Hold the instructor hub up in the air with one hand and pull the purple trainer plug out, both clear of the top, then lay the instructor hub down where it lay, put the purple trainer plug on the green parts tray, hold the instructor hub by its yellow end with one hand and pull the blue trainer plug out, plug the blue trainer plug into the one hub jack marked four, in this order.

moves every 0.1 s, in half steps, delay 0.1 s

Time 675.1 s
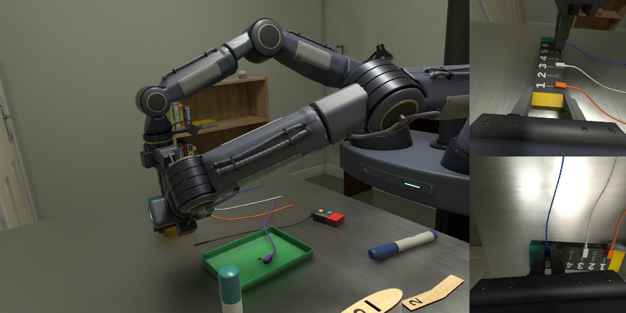C516 R450575445500600500555500416008e516488477 L458579416467562571591500542050e552517381

R502500502 L504498500500500502490
L504500500500500500500
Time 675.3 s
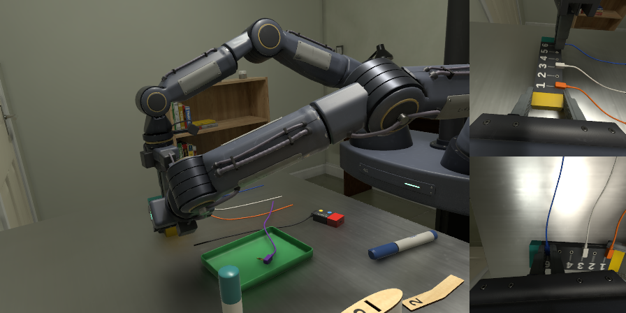C516 R450575445500600500555500416008e516488477 L458579416467562571591500542050e552516381

R502498502 L504506500498500498500
R502496502500498500500 L504512500496500498500
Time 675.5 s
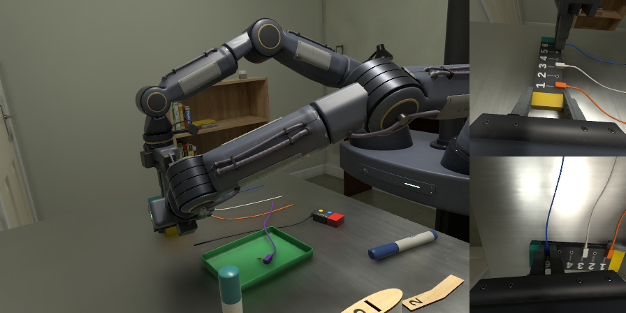C516 R450575445500600500555500416008e516488477 L458579416467562571591500542050e552517381

R502492502502490502500 L504514500
R502488502504478502500
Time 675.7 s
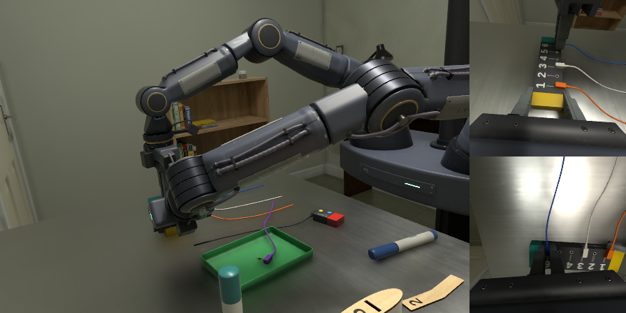C516 R450575445500600500556500417008e516488477 L458579416467562571591500542050e552517381

R500488500504458502500
R500488502504440500500
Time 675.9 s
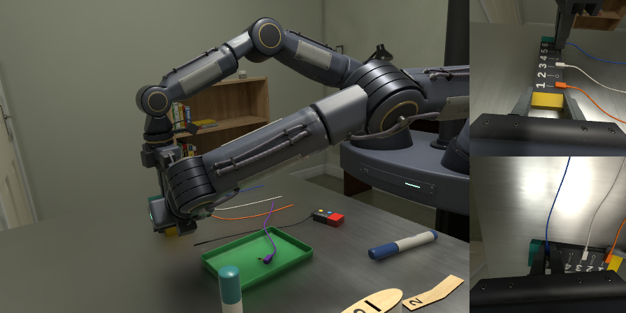C516 R450574445499600502568502427008e516488477 L458579416467562572591500542050e552517381

R500490502502430500500
R500492502502430500500
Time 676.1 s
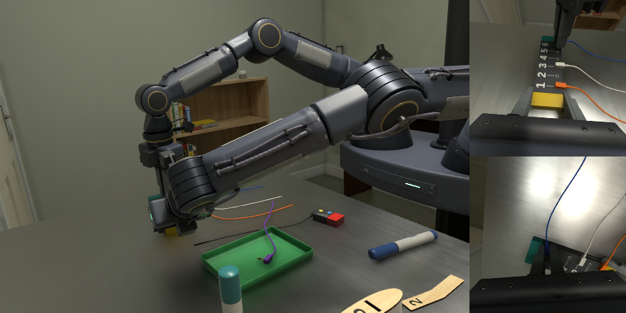C516 R450574445499600502584502446008e516488478 L458579416467562571591500542050e552517381

R500492502502438500500
R500492500502454500500
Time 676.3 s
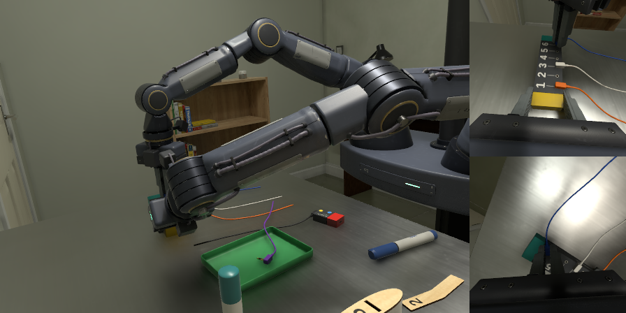C516 R450573445499600503593502463008e516488478 L458579416467562571591500542050e552517381

R502492500502500500500
R502492500500544502500
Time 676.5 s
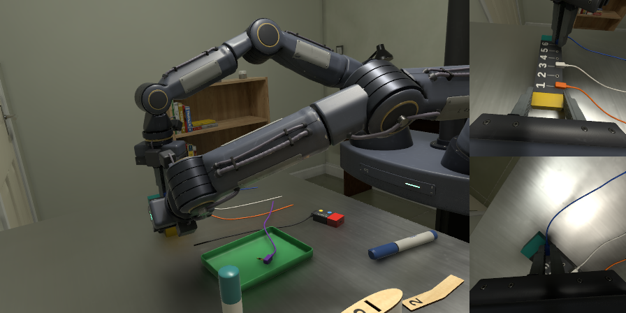C516 R450573445499600503596502472008e516488479 L458579416467562571591500542050e552517381

R504490500500568502500
R504488500500572504500
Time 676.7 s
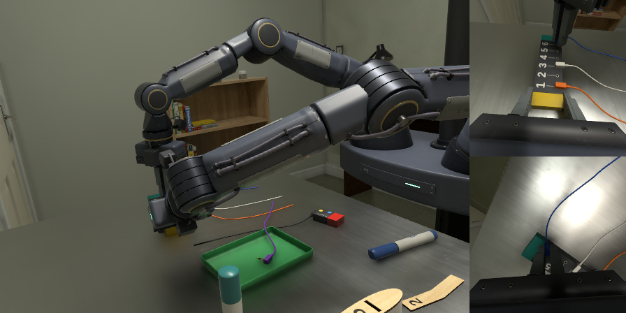C516 R450573445499600503586503450008e516488478 L458579416467562571591500542050e552517381

R504488500500574504500
R504486500498568502500
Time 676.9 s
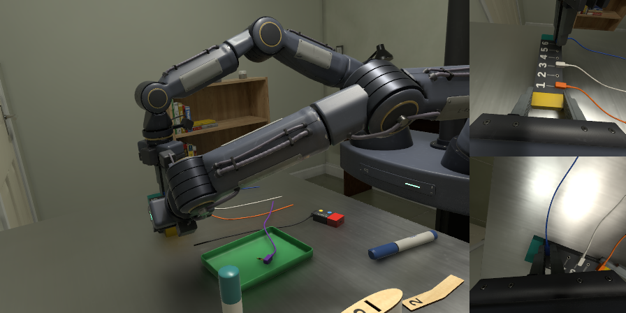C516 R450572445498600504574504433008e517487477 L458579416467562571591500542050e552517381

R502492500498542500500 L504514500
hold
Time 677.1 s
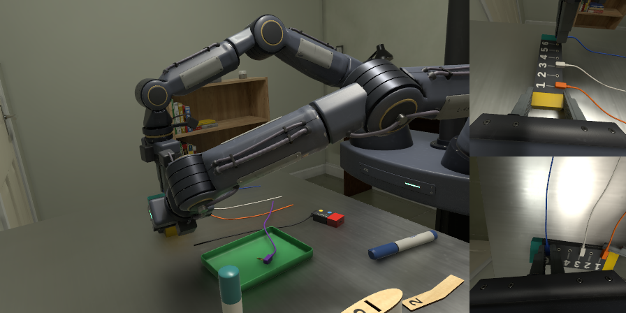C516 R450570445499600503556504417008e518486476 L458579416467564570591500542050e552517382

hold
hold
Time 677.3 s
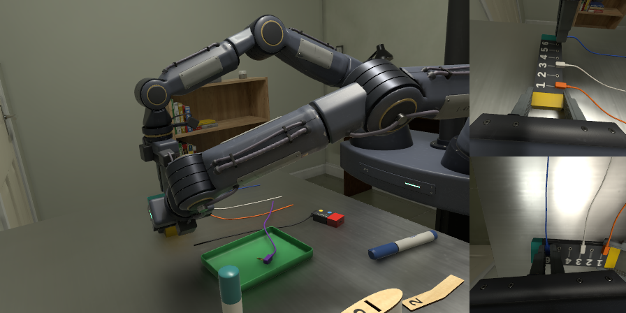C516 R450571445499600503555503417008e518486476 L458579416467563570591500542050e552517382

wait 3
R504500498
hold
hold
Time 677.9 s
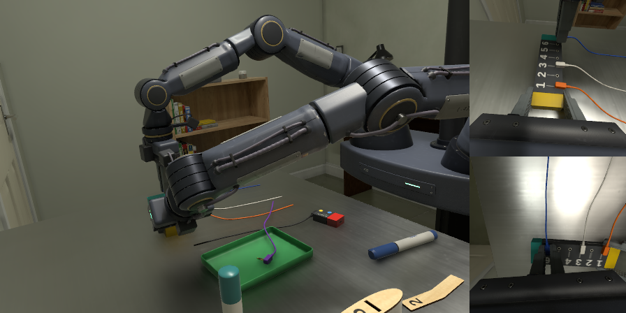C516 R450571444499600503555503417008e517486476 L458579416467563570591500542050e552517382

hold
R502488500496500498500
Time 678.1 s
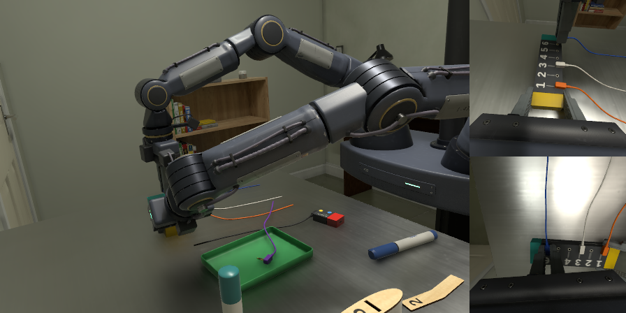C516 R450571444499600503555504417008e518486476 L458579416467564570591500542050e552517382

R502480498494498499500
R507484487 L504512500496500498500
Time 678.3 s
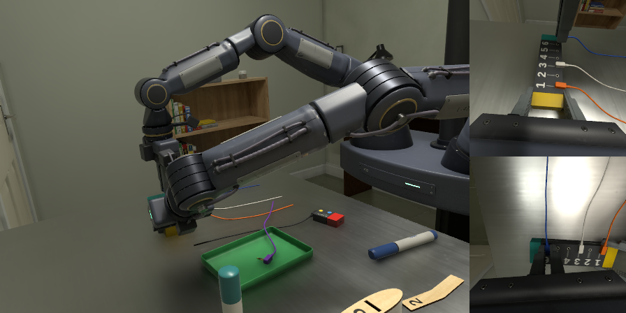C516 R450569444499600501556501417008e518485477 L458579416467563570591500542050e552517382

R515494472 L504510498494500497500
R519500459
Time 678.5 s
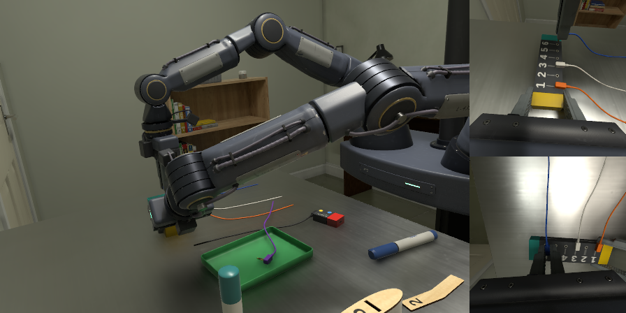C516 R451568441499600500556501417008e518485476 L458579416468565569591500542050e552516383

R519504459
R516506468
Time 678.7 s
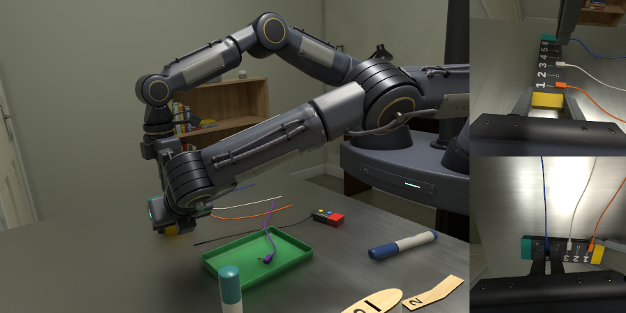C516 R453569437499600501556501417008e519485473 L458579416468565569591500542050e551516383

R510508483
R505506491498500500500
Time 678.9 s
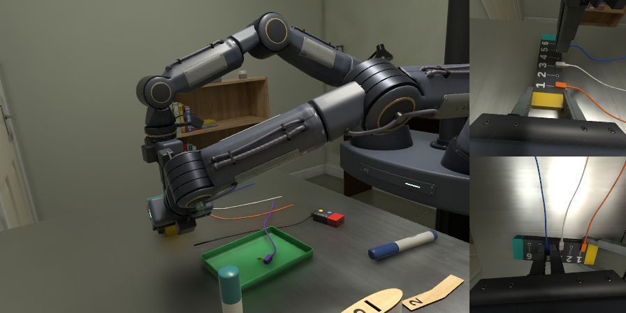C516 R454570435499600501556501417008e519486472 L458579416468565569591500542050e551516383

hold
hold
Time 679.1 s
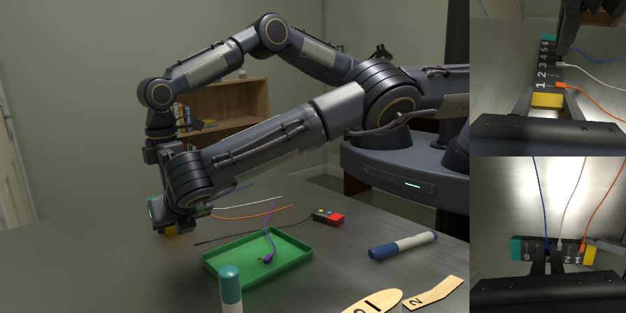C516 R454570434499600500556500417008e519486472 L458579416468565569591500542050e551516383

hold
R502500502
R502504502500502498500
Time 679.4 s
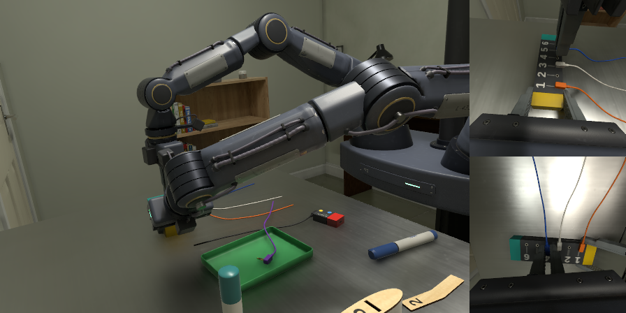C516 R454570435499600500556500417008e519486472 L458579416468565569591500542050e551516383

R502508500
R504510500
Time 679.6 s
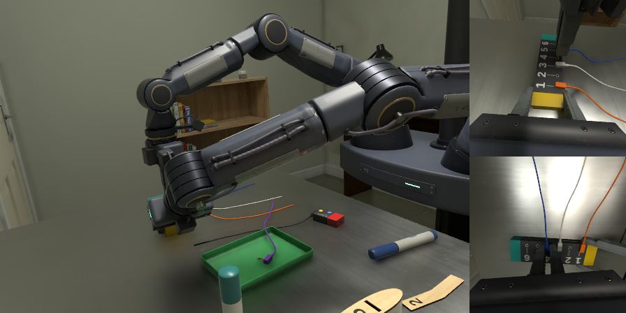C516 R454571435500600500555500417008e519486472 L458579416468565569591500542050e551516383

R504510500
R502510500
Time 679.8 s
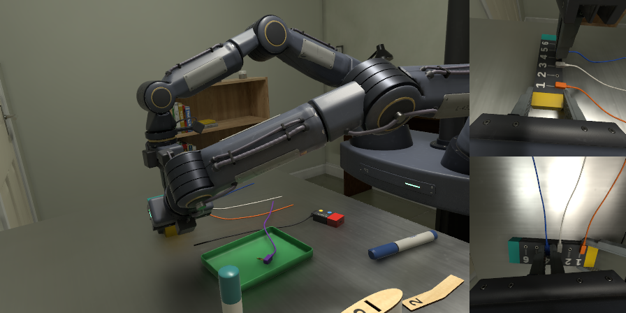C516 R455572435500600500555500417008e519487472 L458579416468565569591500542050e551516383

R502512500
R502514500
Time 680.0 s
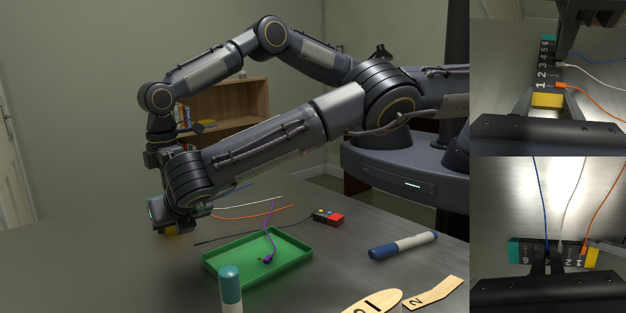C516 R455573435500600500555500417008e519487472 L458579416468565569591500542050e551517383

R502514500
R502516502
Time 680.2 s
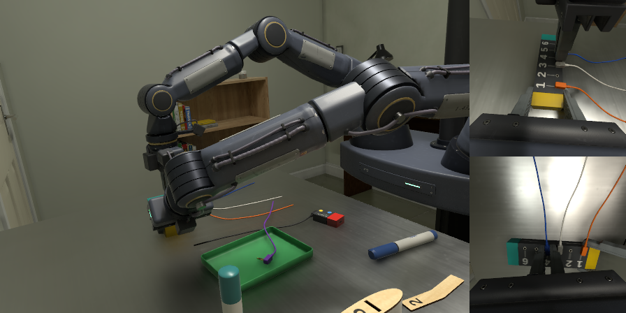C516 R455574435500600500555500417008e518488472 L458579416468565569591500542050e551517383

R502520502
R502522502
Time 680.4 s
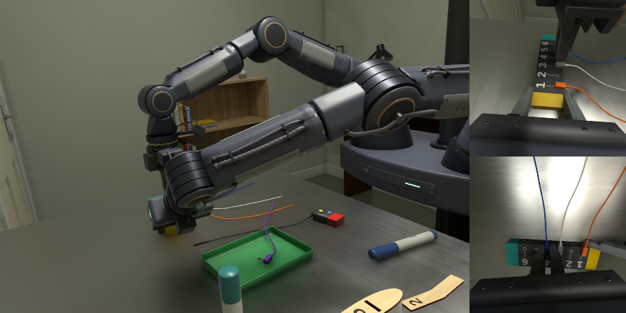C516 R455575435500600500555500417008e518488472 L458579416468565569591500542050e551517383

R502518502
hold
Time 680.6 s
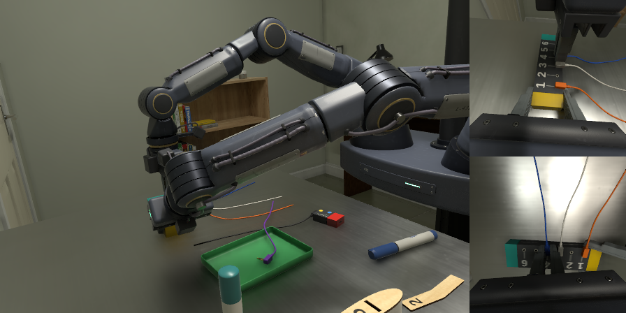C516 R455575435500600500555500417008e518488472 L458579416468565569591500542050e551517383

hold
R502508502 L504502500504500502500
R502502502502500500510 L504496502508500503520
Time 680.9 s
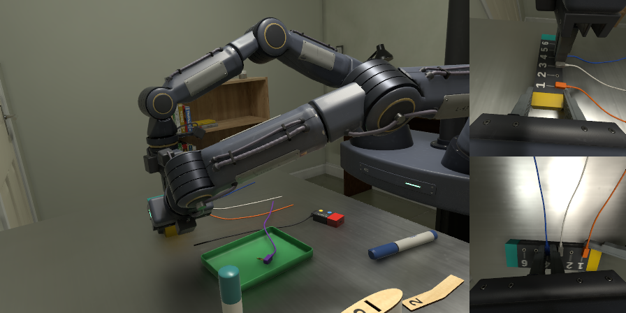C516 R455575435500600500555500417008e518488472 L458579416468565569591500542050e551517383

R502500502500500500505
R502500502500500500500
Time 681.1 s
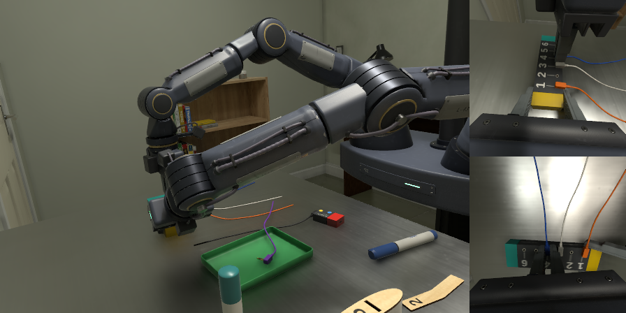C516 R455575434500600500555500417008e518488471 L458579416467563570591500542050e552517382

hold
L504496502502500502500
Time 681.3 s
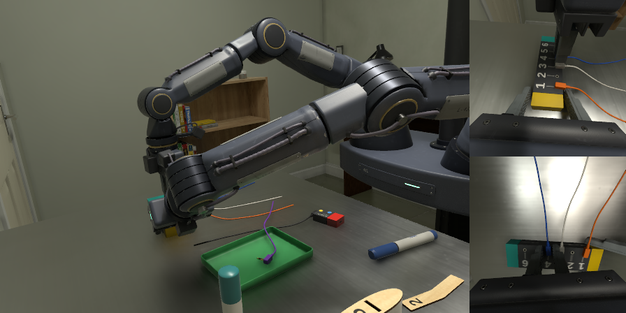C516 R454575435500600500555500417014e518488472 L458579416467563571591500542070e552517381

hold
R504496500 L504496500
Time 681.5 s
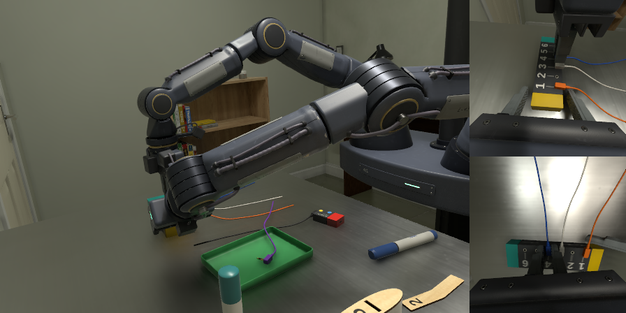C516 R454575435500600500555500417013e518488472 L458579416467562571591500542070e552516381

R504482502 L507490493
R506464503500502500540 L511480487
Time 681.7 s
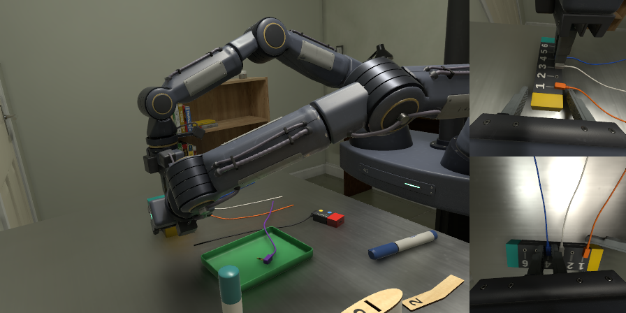C516 R455574435500600500555500417013e518487472 L459578416467562571591500542070e552516380

R501448506500510498540 L517462476
R495444507500522496540 L525450471500502500500
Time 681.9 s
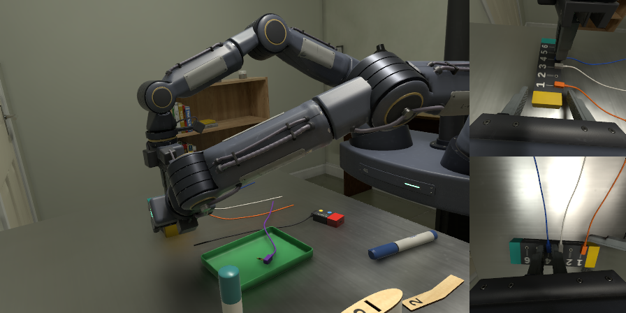C516 R455569435501600500553500415013e519485472 L460575413467562571591500542070e554512378

R489466513497538494540 L531438472
R488492520497554492540 L536430478
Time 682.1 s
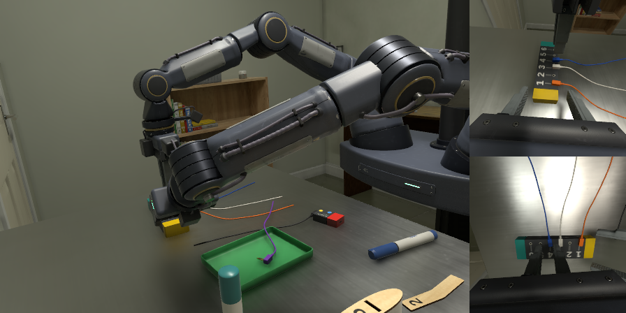C516 R453564436503600499542498409034e519485473 L463569410467562571591500542070e556506375

R487508524497562492540 L536428484
R487508524499562492528 L535436492
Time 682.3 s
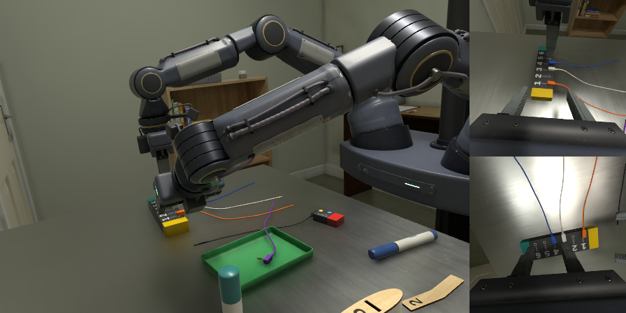C516 R452565439506600497520496402063e517488474 L466561408467562571591500542070e560497372

R487506524497560492500 L528452497
R487508524497560490500 L520466498
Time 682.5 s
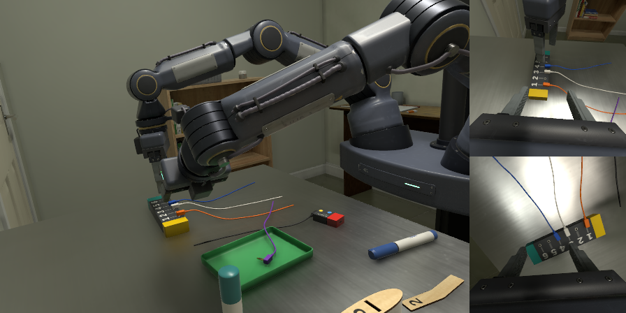C516 R450566441508600495497495400076e516490475 L469556407467562571591501542070e563492370

R488508522497558490500 L512484501
R486508522497560490500
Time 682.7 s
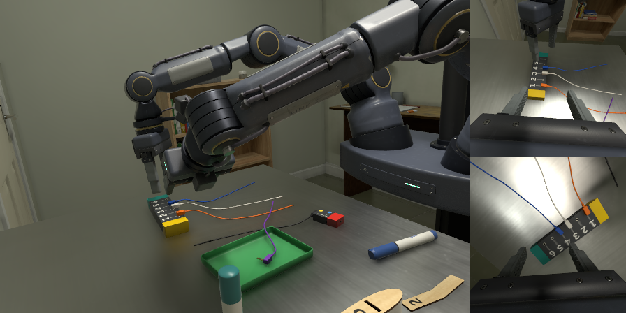C516 R448567443510599492476495403076e514493476 L470554407467562571591500542070e564490370

R487506524497562492500
R487508524499562492500
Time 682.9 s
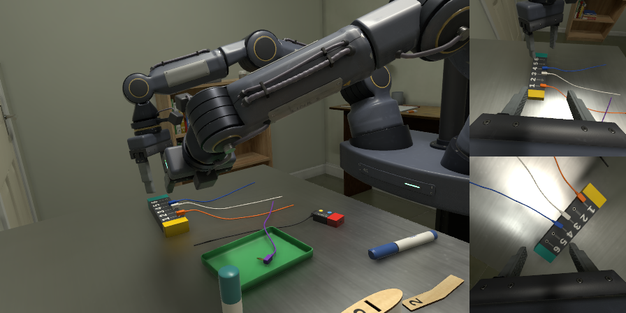C516 R447568446511599489455495411076e513495478 L470554407467562571591500541070e564490370

R486506522497560492500
R486506522497560490500
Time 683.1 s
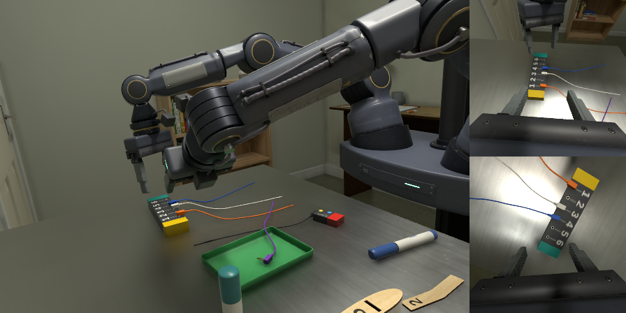C516 R445569447511598487440496420076e513495479 L470554407467562571591500541070e564490370

R486504520497556492500
R488506520497554492500
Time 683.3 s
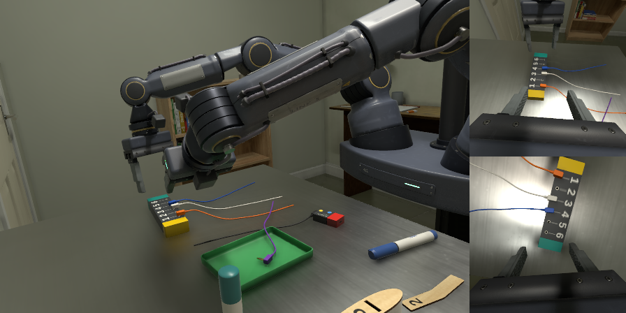C516 R444569450511598483424497435076e512497481 L470554407467562571591500541070e564490370

R492504515497542494500
R495502513500528496500
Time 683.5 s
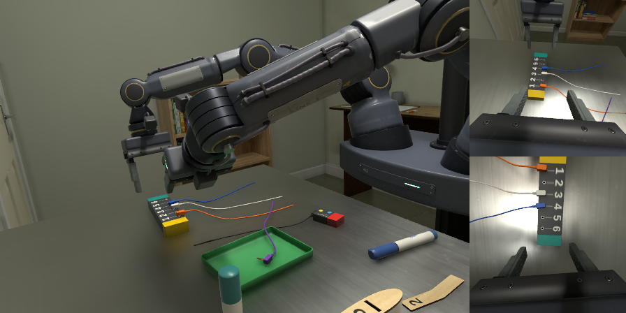C516 R442570451511597480413499450076e511498483 L470554407467562571591500541070e564490370

R498500504500514498500
hold
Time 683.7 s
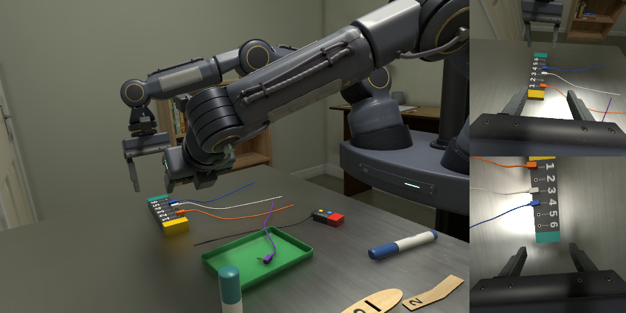C516 R441570452510597479409500458076e511498484 L470554408467562571591500541070e564490370

hold
R504498502
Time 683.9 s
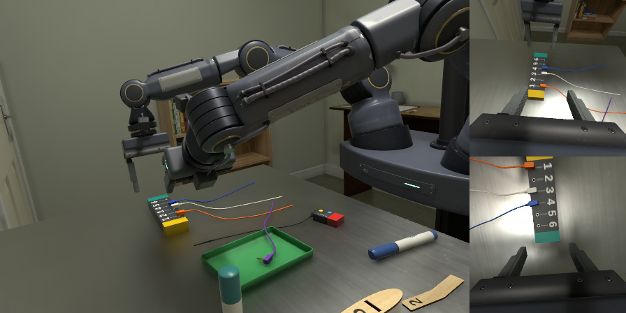C516 R441570452510597479409500458076e511499484 L470554407467562571591500541070e564490370

R506500499500500500494
R509508491496498498500
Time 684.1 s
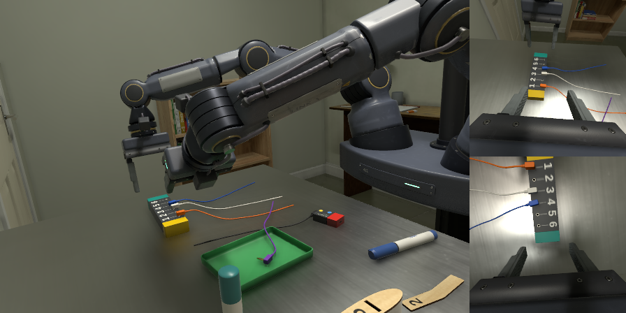C516 R441571452510597479409500458076e511498484 L470554408467562571591500541070e564490370

R512518482492498497500
R514530478487498495500
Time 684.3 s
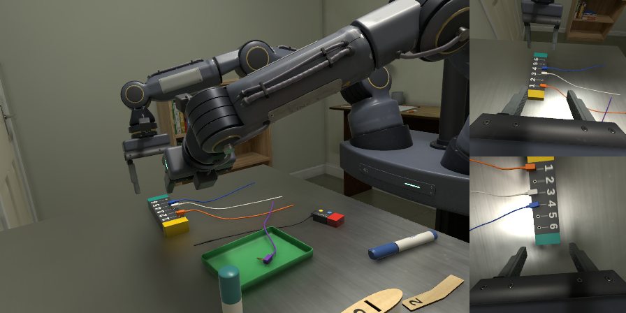C516 R442572451512596476409500458070e510499484 L470554407467562571591500541070e564490370

R515534476485500496500
R514532478487500495500
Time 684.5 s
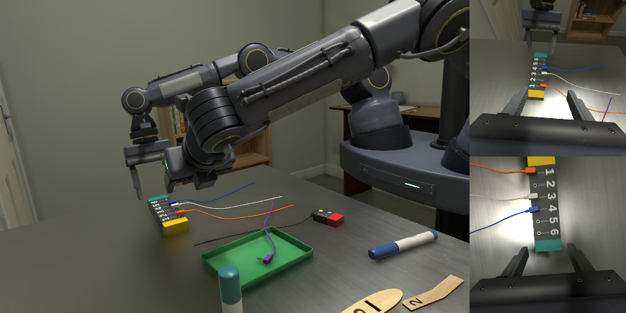C516 R443576448513595471410500457070e510501484 L470554407467562571591500541070e564490370

R512524482489500495500
R509514489
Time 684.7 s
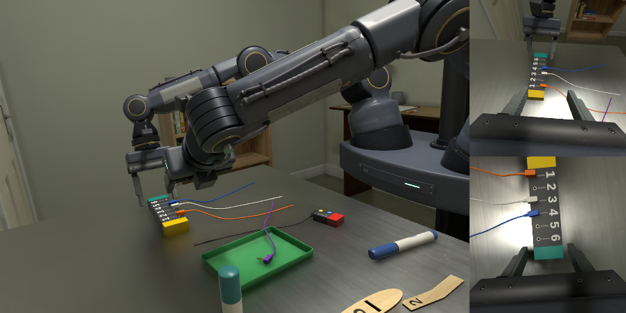C516 R444579446515593467410500457070e509504485 L470554407467562571591500541070e564490370

hold
hold
